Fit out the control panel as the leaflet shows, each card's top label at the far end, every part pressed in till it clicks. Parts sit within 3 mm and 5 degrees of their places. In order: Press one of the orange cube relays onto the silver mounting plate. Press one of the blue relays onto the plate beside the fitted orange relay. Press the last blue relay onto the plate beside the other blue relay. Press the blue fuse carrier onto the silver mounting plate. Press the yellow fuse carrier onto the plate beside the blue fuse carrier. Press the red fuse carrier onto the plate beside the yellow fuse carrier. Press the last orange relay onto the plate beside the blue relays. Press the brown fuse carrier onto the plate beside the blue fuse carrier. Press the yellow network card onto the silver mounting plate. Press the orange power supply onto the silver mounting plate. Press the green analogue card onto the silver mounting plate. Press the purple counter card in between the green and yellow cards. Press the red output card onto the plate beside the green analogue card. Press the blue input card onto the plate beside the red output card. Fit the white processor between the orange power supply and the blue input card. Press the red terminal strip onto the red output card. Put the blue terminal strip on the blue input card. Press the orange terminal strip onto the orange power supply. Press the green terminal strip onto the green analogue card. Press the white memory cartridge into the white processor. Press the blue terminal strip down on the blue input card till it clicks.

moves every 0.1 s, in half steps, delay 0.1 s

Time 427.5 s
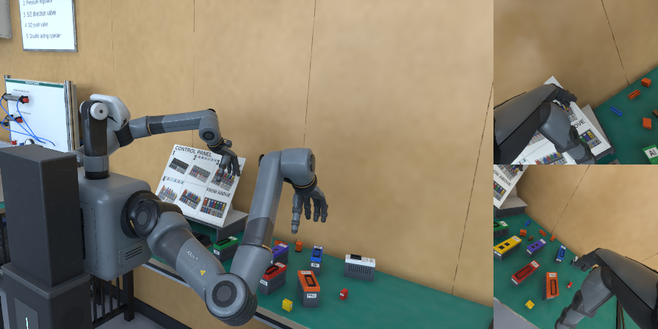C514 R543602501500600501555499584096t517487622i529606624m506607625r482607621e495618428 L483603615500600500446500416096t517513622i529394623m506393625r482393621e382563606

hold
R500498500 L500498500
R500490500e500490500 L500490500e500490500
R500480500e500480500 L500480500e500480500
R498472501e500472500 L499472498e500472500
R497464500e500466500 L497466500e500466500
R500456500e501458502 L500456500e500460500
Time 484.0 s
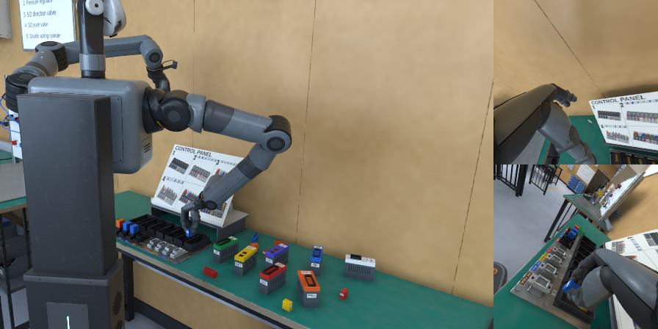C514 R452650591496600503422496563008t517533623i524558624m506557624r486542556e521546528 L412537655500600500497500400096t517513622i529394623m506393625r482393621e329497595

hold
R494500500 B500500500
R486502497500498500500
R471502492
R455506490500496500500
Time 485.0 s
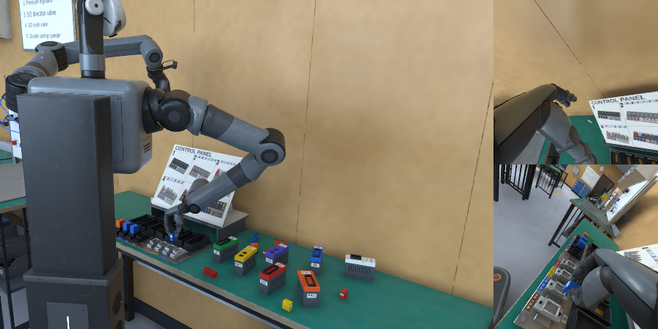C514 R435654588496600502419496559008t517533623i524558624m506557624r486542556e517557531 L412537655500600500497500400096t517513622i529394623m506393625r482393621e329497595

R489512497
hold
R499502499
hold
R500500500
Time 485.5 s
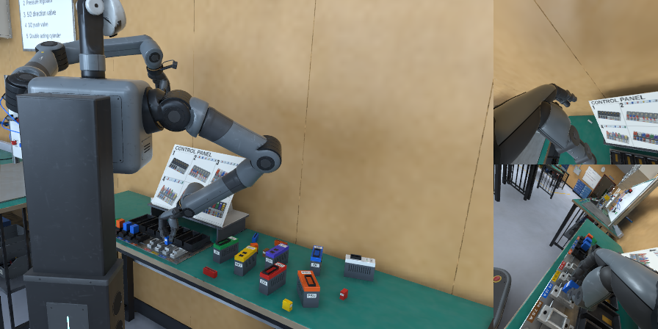C514 R432657587496600502419496558008t517533623i524558624m506557624r486542556e515562531 L412537655500600500497500400096t517513622i529394623m506393625r482393621e329497595

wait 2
R504502502503496500500
R507504502504492502500t506533485m500482490
R507510502501492501500
R504514502500494500500
R501516501
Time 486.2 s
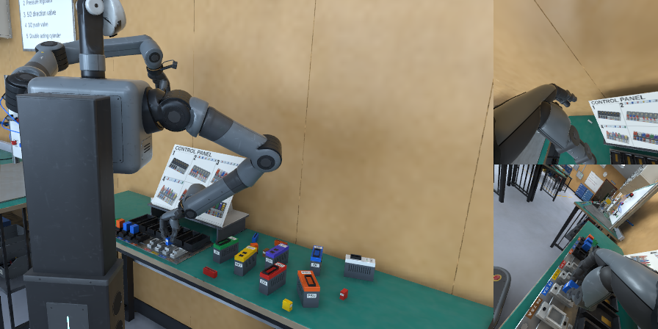C514 R433658587496600503416495554008t518533623i524558624m506556624r486542556e516561532 L412537655500600500497500400096t517513622i529394623m506393625r482393621e329497595

R500520500
R500524500
R501530499
R501532499500500500500t503534484m500484492
hold
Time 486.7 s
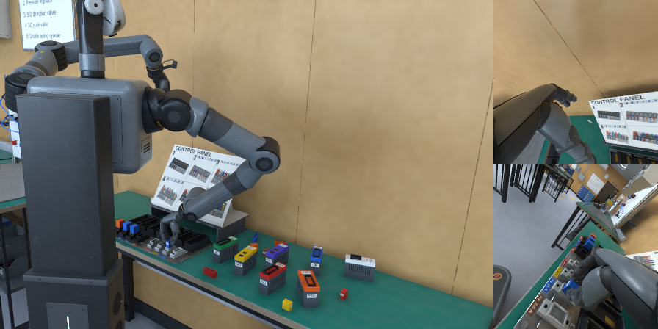C514 R433661588495600504415494553007t518532623i524557624m506555623r486542556e514563533 L412537654500600500497500400096t517513622i529394623m506393625r482393621e329497595

hold
hold
hold
R503506500
R503494500
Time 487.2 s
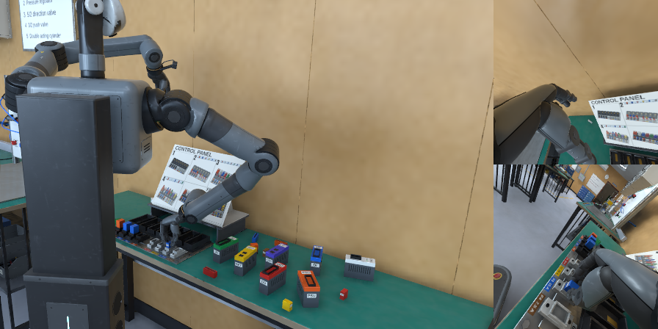C514 R433663588495600504415494553007t517532623i524557624m506555624r486542556e514564532 L412537654500600500497500400096t517513622i529394623m506393625r482393621e329497595

R500494500
hold
hold
hold
R500502500t503526490i499486495m500487493
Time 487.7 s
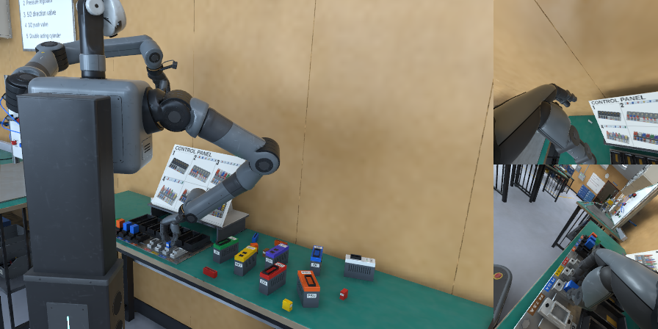C514 R433662588495600504415494553008t517532623i524557624m506556625r486542556e514563532 L412537655500600500497500400096t517513622i529394623m506393625r482393621e329497595

R500506500t501509498i500495499m500495498
Rt500499500i500501500m500501500
R501504499i500502500m500502500
R501498499t500499500i500502500m500502500
R501488499t500498500i500502500m500502500
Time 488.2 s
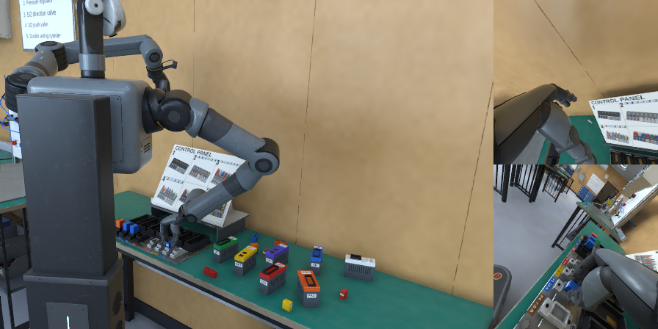C514 R433663588495600504415494553012t517530623i525559625m506557625r486542556e514564532 L412537655500600500497500400096t517513622i529394623m506393625r482393621e329497595

R504466496500498500500t500495500i501506500m500507500r500499502
R513446491500496500500t500491500i501511500m500513500r500499505
R529434476500490500500t500489500i501513500m500515500r500500506
R547430462499482499500t500493500r500499506
R564442448499474499500r500499505
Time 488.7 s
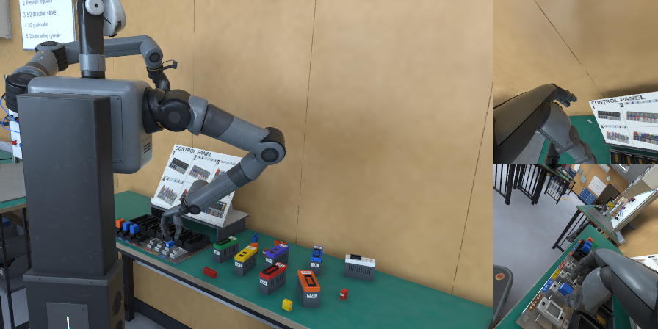C514 R437650584496600504412494548036t517520624i526572625m506572625r487542562e520547532 L412537655500600500497500400096t517513622i529394623m506393625r482393621e329497595

R577458439500470500500i500502500r500499504
R586474434500468500500
R589486431499466499500e497416497
R592498428499464499500e496442487
R595506420496462498500e498460474
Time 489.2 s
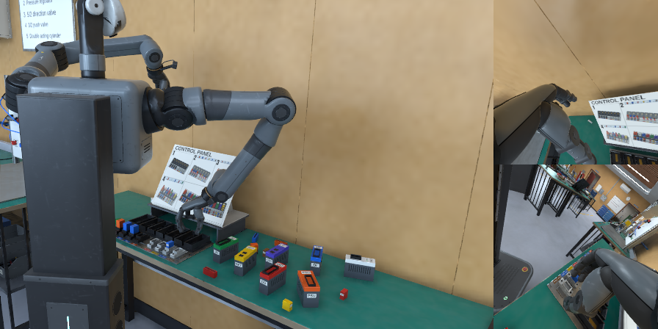C514 R456641570496600504403495524040t517518623i526575625m506575625r487540566e522524531 L412537655500600500497500400096t517513622i529394623m506393625r482393621e329497595

R597508423497462500500e498476469
R599512418497462500500
R599514421497462500500
R597512423497460500500
R599512421497460500500
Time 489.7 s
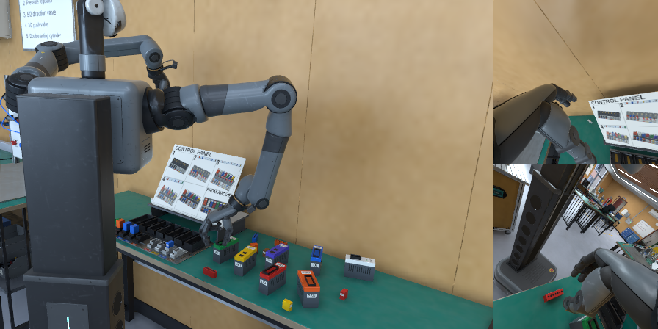C514 R482643549496600502401496490041t517518623i526575625m506575625r487540566e521516523 L412537655500600500497500400096t517513622i529394623m506393625r482393621e329497595

R597512423499462499500
R599512421499462499500
R599512421499462499500
R597512423499462499500
R597512423499460499500
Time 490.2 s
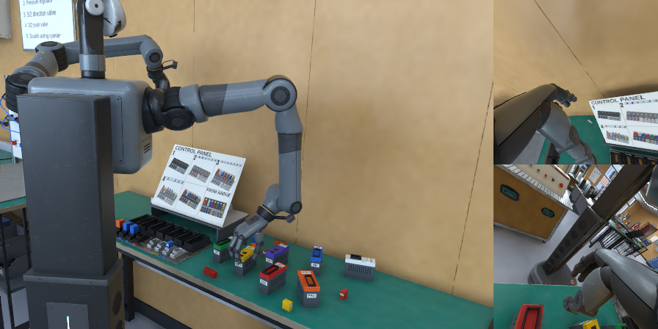C514 R511646526496600500412497453041t517518623i526575625m506575625r487540566e522516521 L412537655500600500497500400096t517513622i529394623m506393625r482393621e329497595

R593514427497462500500
R587516429497466500500
R573520440499472499500
R557526455499478499500
R535524473499486499500
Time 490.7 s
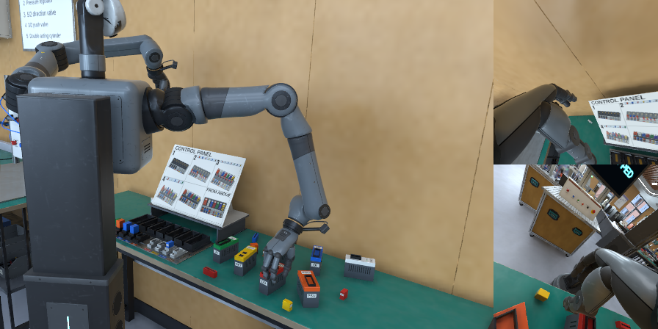C514 R533651508496600498430496428041t517518623i526575625m506575625r487540566e523523523 L412537655500600500497500400096t517513622i529394623m506393625r482393621e329497595

R516518488499492499500
R504510496
R501504499
hold
hold
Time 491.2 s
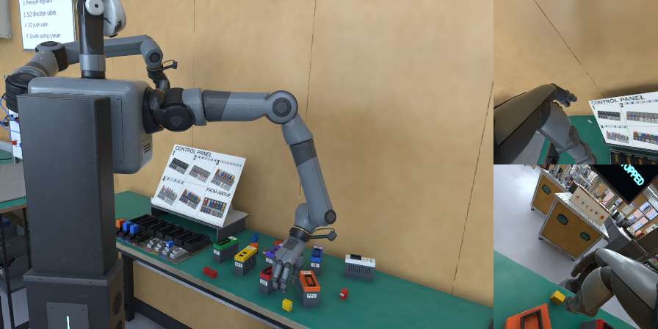C514 R536654506497600497434496425041t517518623i526575625m506575625r487540566e523526524 L412537655500600500497500400096t517513622i529394623m506393625r482393621e329497595

hold
R500506500t500504500i500495500m500496500
R503514500t500505500i499494500m500495500
R504530502t500505500i499494500m500495500
R506542503501498499500t500504500i499494500m500495500
R504548502t499504500i499494500m500495500
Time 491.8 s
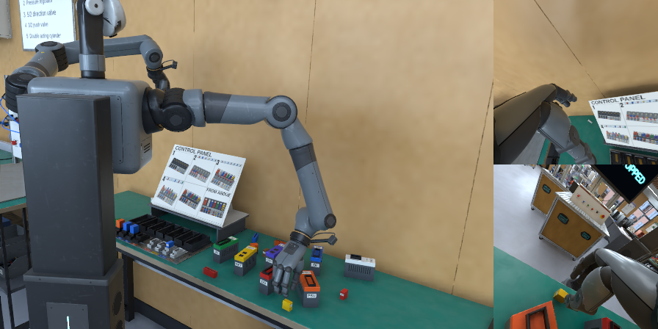C514 R537659506497600497434496425030t517523623i525569625m506570625r487540566e523529525 L412537655500600500497500400096t517513622i529394623m506393625r482393621e329497595

R503546500t499504500i499494500m500495500
R501534499t500504500i499493500m500495500
R500520500t500504500i499493500m500495500
R500508500t500504500i499493500m500495500
Rt500504500i499493499m500494500
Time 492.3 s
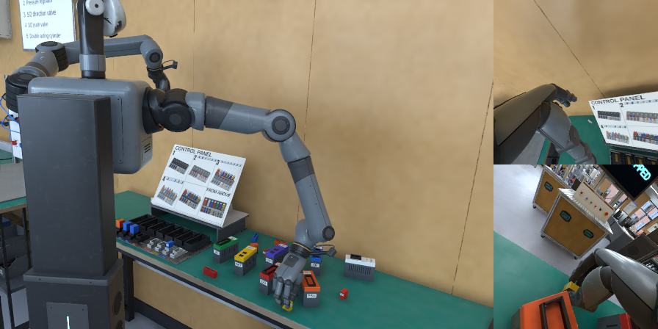C514 R538668506497600497435496425015t517529624i525559625m506562625r487540566e522539527 L412537655500600500497500400096t517513622i529394623m506393625r482393621e329497595

R500500500t500502500i500496499m500494500
Rt501500500i500499499m500494500
Rt501510497i500494498m500497498
Rt502524492i499488496m500492495r500500498
R500498500t504536485i498481492m500487492r500500497
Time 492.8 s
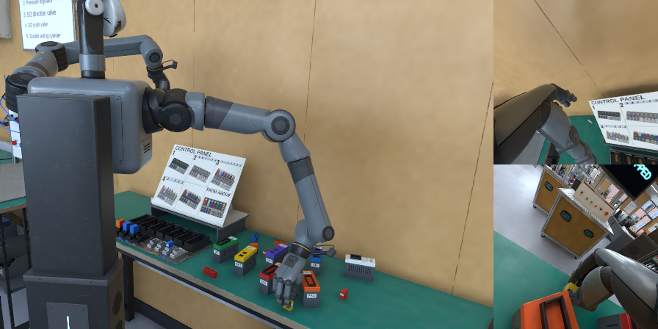C514 R538668506498600497435497424010t517530624i524556625m506557625r487540566e522540527 L412537655500600500497500400096t517513622i529394623m506393625r482393621e329497595

R500492500t505536484i498480491m500485492
R499484501i498479491m500484492r500500497
R494464503500502500500i498479490m500484491r500500497
R486444508499504501500
R470428523500510500500r500500497
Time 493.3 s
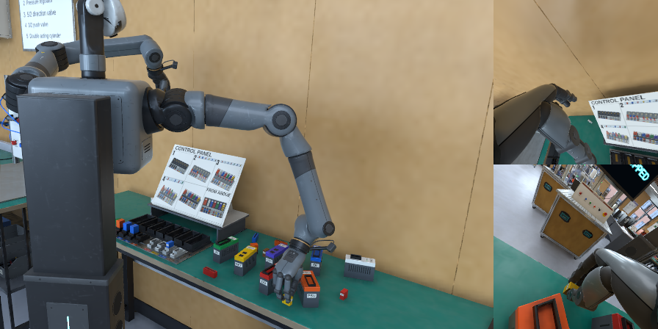C514 R537660507498600497434496425008t516532623i524555625m506557624r487540561e523532526 L412537655500600500497500400096t517513622i529394623m506393625r482393621e329497595

R452422537500518500500
R433430552500526500500
R419442562500530500500r500501498
R409458569500534500500
R404472573499536501500
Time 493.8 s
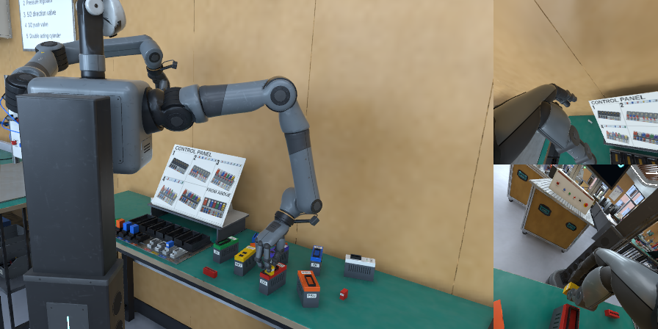C514 R521644519499600498420498440008t516532623i524555625m506557624r487541558e521516520 L412537655500600500497500400096t517513622i529394623m506393625r482393621e329497595

R401484576500536503500r500501499
R401492576501536501500
R400496574500538500500
R400500574500538500500
R400504574501538501500
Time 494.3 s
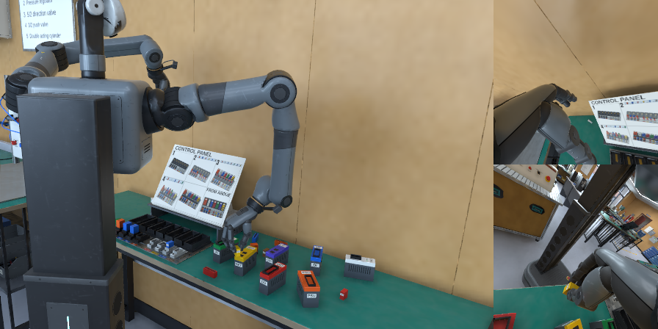C514 R494641539498600499404498471008t516532623i524555625m506557624r487542557e521513519 L412537655500600500497500400096t517513622i529394623m506393625r482393621e329497595

R401508576501536501500
R401508576501536501500
R401508576501538501500
R400508574500538500500
R400508574501536499500
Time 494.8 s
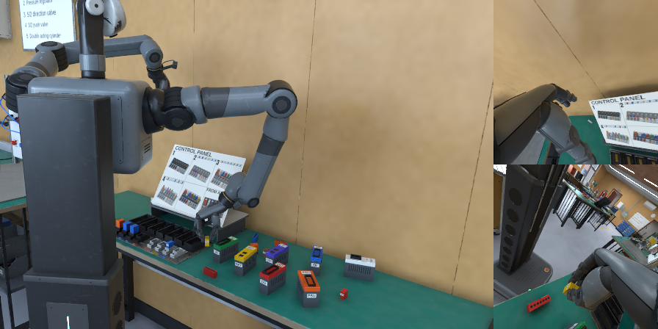C514 R468643560497600500400497505008t516532623i524555625m506557624r487542557e522520526 L412537655500600500497500400096t517513622i529394623m506393625r482393621e329497595

R400506577503536500500
R401508576501538501500
R400512574501538501500
R401516573501536499500
R407526568501534499500
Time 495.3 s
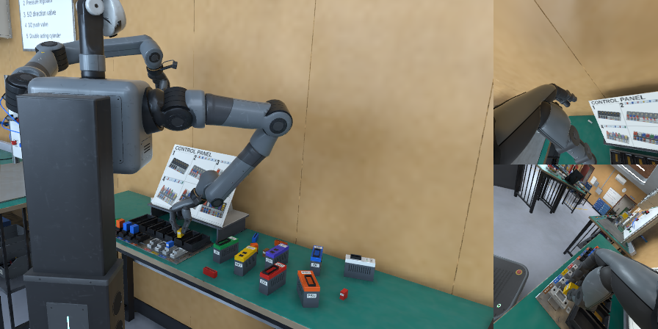C514 R441645580497600501408496538008t516532623i524555625m506557624r487542557e521535538 L412537655500600500497500400096t517513622i529394623m506393625r482393621e329497595

R417536561501530501500e468602524
R438544545501524501500
R459544530503516500500
R478536515503508500500
R491524505
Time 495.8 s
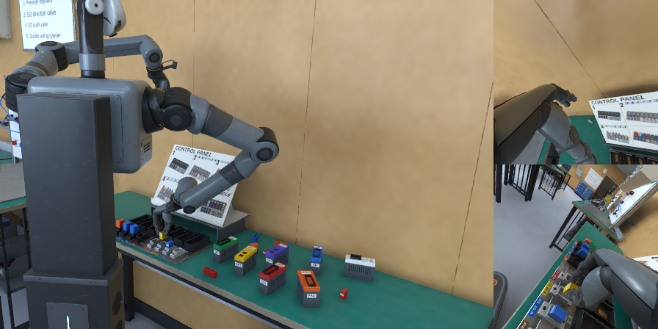C514 R424655593496600502418496557008t516532623i524555625m506557624r487542557e513558545 L412538655500600500497500400096t517513622i529394623m506393625r482393621e329497595

R497512503
hold
hold
hold
hold
R503506500498510504500i498478490m500485492r500501499
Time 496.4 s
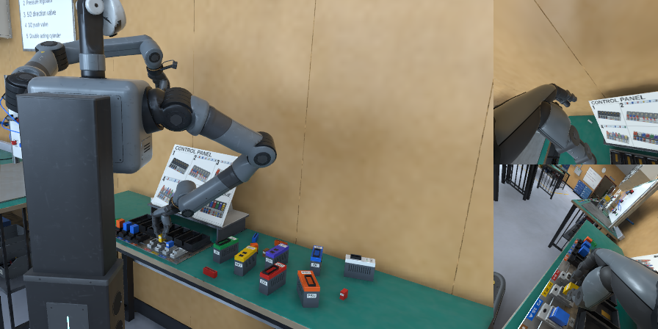C514 R424657593496600503418495557008t516532623i524555625m506557624r487542557e512561545 L412537655500600500497500400096t517513622i529394623m506393625r482393621e329497595

R503512500496518507500
R501516499497512506500
R500518500500504503500
R500526503
R500532500
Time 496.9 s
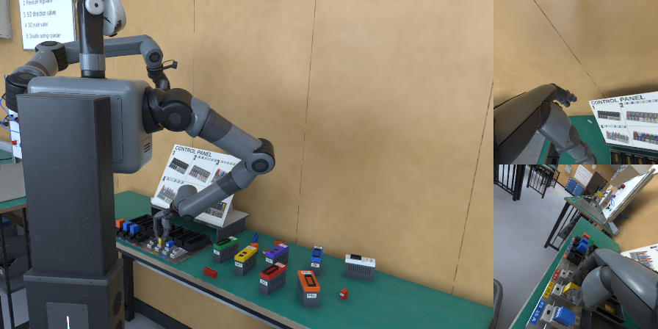C514 R424660593492600502423493564008t516532623i524555625m506557624r486543556e511566540 L412537655500600500497500400096t517513622i529394623m506393625r482393621e329497595

R501528499
Ri498480491m500484492
hold
hold
hold
R501504499
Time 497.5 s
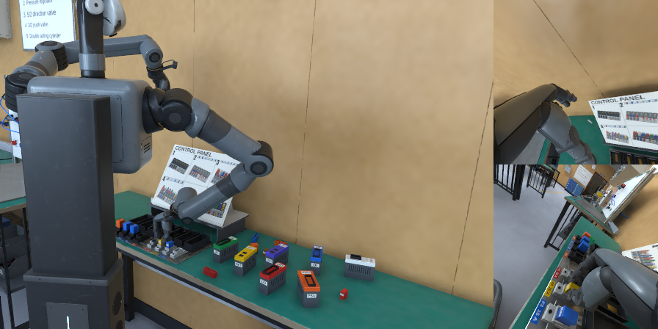C514 R424662593492600502423493564008t516532623i524555625m506556624r486543556e510567540 L412537655500600500497500400096t517513622i529394623m506393625r482393621e329497595

R501494499
R501494499
hold
hold
R500500500t504527489i499484493m500488493
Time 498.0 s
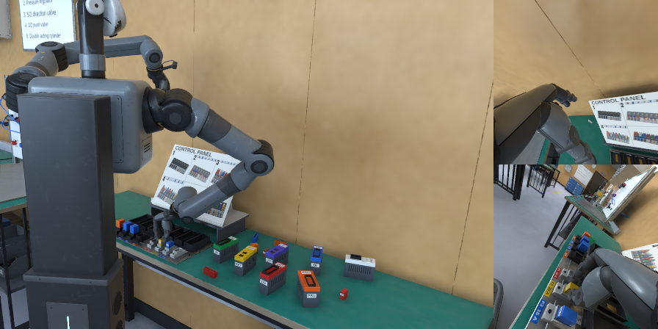C514 R424662593493600501423493564008t516532623i524555626m506557625r486543556e511567540 L412538656500600499497499400096t517513622i529394623m506393625r482393621e329497595

R500506500t501510497i500494498m500496498
Rt500499500i500501500m500501500
R501502499t500499500i500502500
R501496499t500499500i500502500m500502500
R501486499t500498500i500502500m500502500
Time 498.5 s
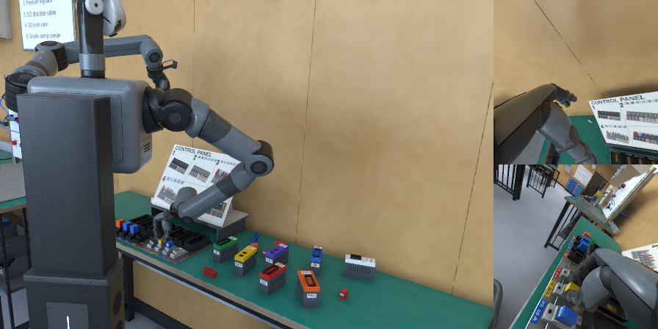C514 R424662593493600502423493564012t516529623i524557626m506559625r486543556e510567540 L412537655500600500497500400096t517513622i529394623m506393625r482393621e329497595

R510466496500506500500t500495500i501506500m500505500r500499502
R523448489497514500500t501491500i501514499m500510500r500498506
R546440479496526498500m500511500r500497506e535450459
R569444468494540500500t501497500i501508499r500498506e538444432
R589460461493552501500m500503500r500499505
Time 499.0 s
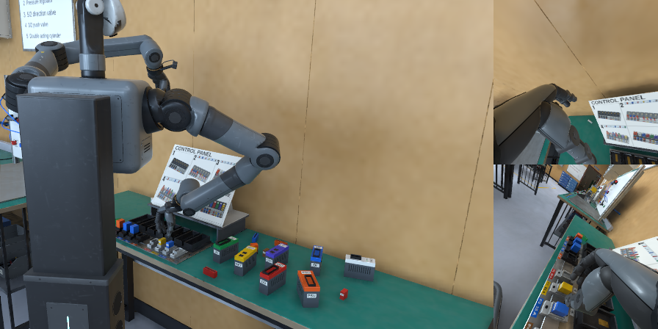C514 R431650590493600501433495574033t517521623i526571625m506570625r487540562e518556531 L412538655500600500497500400096t517513622i529394623m506393625r482393621e329497595

R603476453492560500500
R611490449490564498500
R613498449490564498500r500500501
R613504449492564497500e505438446
R615506450492566497500e504434469
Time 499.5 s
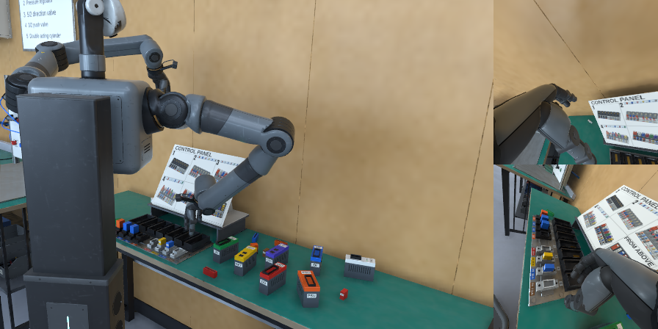C514 R456645579492600497478501597034t517522623i526572625m506572625r487540566e522543512 L412537655500600500497500400096t517513622i529394623m506393625r482393621e329497595

R615504450490566495500
R616504449490566495500
R615504447490566495500
R615504447489566494500
R615504447489566494500
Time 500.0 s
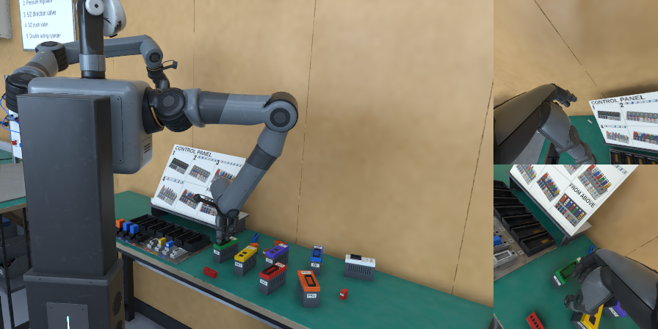C514 R490646564491599494542509590034t517522623i526572625m506572625r487540566e522523509 L412537655500600500497500400096t517513622i529394623m506393625r482393621e329497595

R616502449490566493500
R616502449490564493500
R616502449489564491500
R616502449489566491500
R616502446489566491500
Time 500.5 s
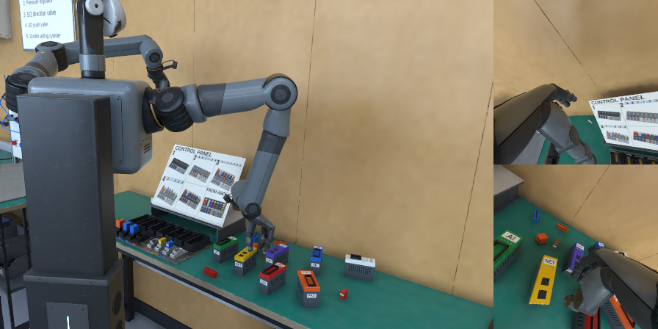C514 R520647550491599491586512550034t517522623i526572625m506572625r487540566e520513517 L412537655500600500497500400096t517513622i529394623m506393625r482393621e329497595

R616502446489566491500
R616502449489564491500
R616502449489564491500
R616502449490564490500
R615504450489564488500
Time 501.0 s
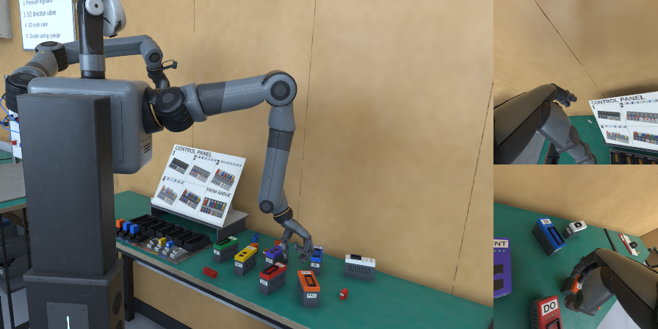C514 R548647538490599487600509497034t517522623i526572625m506572625r487540566e520513517 L412537655500600500497500400096t517513622i529394623m506393625r482393621e329497595

R615508450489564488500
R606520453490560490500
R596534457490554490500
R572544466490542493500
R547546478493528496500
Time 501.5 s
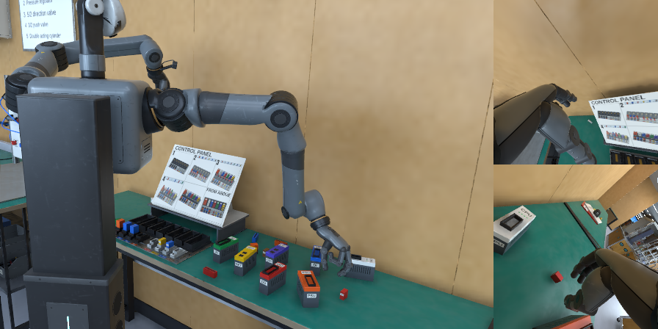C514 R577651525491598485583499444034t517522623i526572625m506572625r487540566e522530509 L412537655500600500497500400096t517513622i529394623m506393625r482393621e329497595

R524536488497514497500
R509522495500506497500
R500510497
R499504499499500499500
hold
